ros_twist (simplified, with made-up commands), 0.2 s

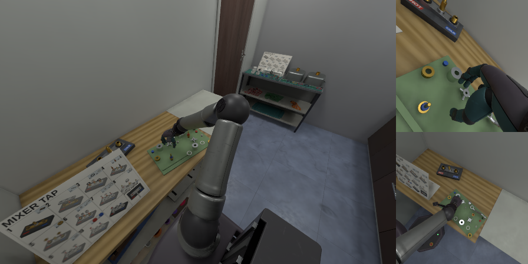R 511 -250 95, 2 0 -100, 98 19 2, 54, tips 15 12 124, 24 81 125, 6 81 125, -10 40 66, -22 39 59. Base. Camera -6 88 756, 46 -56 -68, -77 -64 0

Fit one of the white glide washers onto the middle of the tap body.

twist: {linear: {x: -0.186, y: -0.128, z: -0.030}, angular: {x: 0.00, y: 0.00, z: -0.05}}
gripper: {position: 0.054}
thumb: {thumb_x: 0.000, thumb_y: 0.000, thumb_z: 0.000}
index: {index_x: 0.000, index_y: 0.000, index_z: 0.000}
middle: {middle_x: 0.000, middle_y: 0.000, middle_z: 0.000}
ring: {ring_x: 0.000, ring_y: 0.000, ring_z: 0.000}
little: {little_x: 0.000, little_y: 0.000, little_z: 0.000}
cmd_vel: {linear: {x: 0.000, y: 0.000}, angular: {z: 0.00}}
